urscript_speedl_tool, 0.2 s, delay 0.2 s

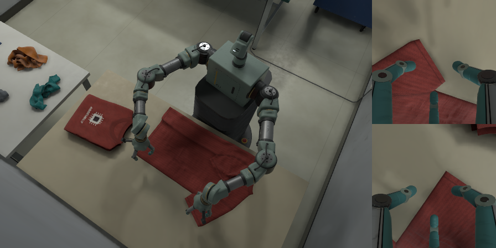R -217 1421 526, -9 98 -16, 52 18 83, 74, tips 0 -45 147, 39 23 147, -39 23 147. L 80 1417 227, -25 96 -12, -86 -28 -42, 78, tips 0 47 147, 41 -23 147, -41 -24 147. Base. Camera 1506, 2 90 44, 100 -2 0

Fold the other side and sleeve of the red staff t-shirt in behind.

speedl(in_tool([0.005, -0.012, 0.051, -0.04, -0.02, 0.02]), a=5) # right
rq_move(122) # right
set_thumb([0.000, 0.000, 0.000]) # right
set_index([0.000, 0.000, 0.000]) # right
set_middle([0.000, 0.000, 0.000]) # right
speedl(in_tool([0.021, 0.021, 0.061, 0.04, 0.00, -0.01]), a=5) # left
rq_move(114) # left
set_thumb([0.000, 0.000, 0.000]) # left
set_index([0.000, 0.000, 0.000]) # left
set_middle([0.000, 0.000, 0.000]) # left
set_base([0.000, 0.000, 0.00])
